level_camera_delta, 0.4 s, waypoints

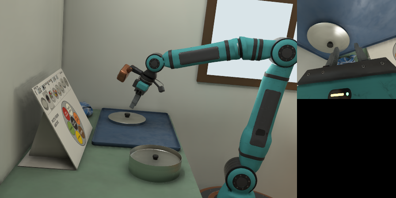R -31 399 1504, -37 93 5, -17 -1 -99, 48. Camera 511, 2 24 97, 100 -10 0

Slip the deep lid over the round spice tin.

R483535581501513499500
